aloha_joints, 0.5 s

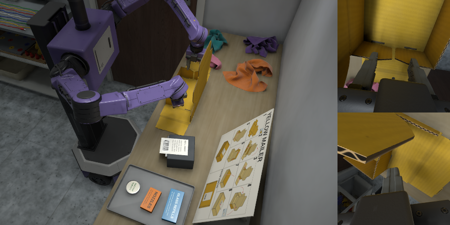R joints 115 47 61 99 -29 -74 32, 503 -129 902, -7 46 -89, 42 -79 -44, 0. L joints 124 25 45 88 -33 -79 -32, 550 150 880, 1 0 -100, -99 13 -1, 57. Torso joints 653. Base. Camera 634 -915 1766, -13 63 -76, 98 22 1
[2.168, 0.433, 0.793, 1.536, -0.576, -1.373, -0.555, 0.61, 2.015, 0.821, 1.061, 1.731, -0.513, -1.288, 0.563, 0.00, 0.653, 0.000, 0.000, 0.000]

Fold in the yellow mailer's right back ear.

[2.145, 0.427, 0.788, 1.524, -0.588, -1.359, -0.563, 0.61, 1.922, 0.898, 1.027, 1.533, -0.376, -1.130, 0.679, 0.00, 0.652, 0.000, 0.000, 0.000]
